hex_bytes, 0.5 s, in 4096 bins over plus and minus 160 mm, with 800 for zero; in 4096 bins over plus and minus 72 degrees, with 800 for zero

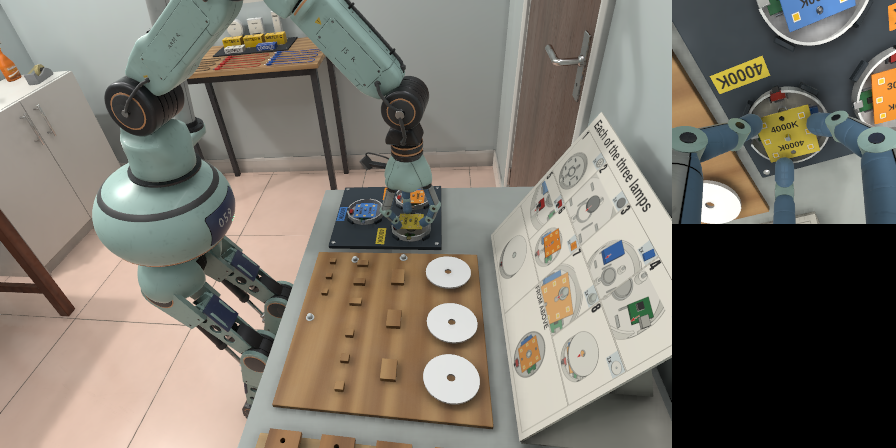R 73 572 732, -1 100 1, 87 1 50, 44, tips 0 -29 146, 26 15 147, -26 15 147. Base. Camera 617, -9 61 79, 99 14 0

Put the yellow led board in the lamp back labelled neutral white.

7FF80483C7F27FE80BCBF800800800800800800800800800800800800
